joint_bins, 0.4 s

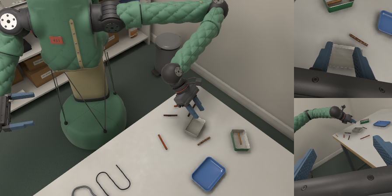R joints 41 21 -14 117 -71 76 -24, 656 -51 259, -14 99 -7, 99 13 -10, 110. L joints -20 94 20 130 -134 87 92, 626 590 98, 48 52 -70, 74 -68 0, 40. Torso joints 509. Camera 1217 294 949, -63 8 -77, 12 99 0

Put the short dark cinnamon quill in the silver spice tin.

128 128 128 128 128 128 128 255 91 174 147 137 166 156 221 93 128
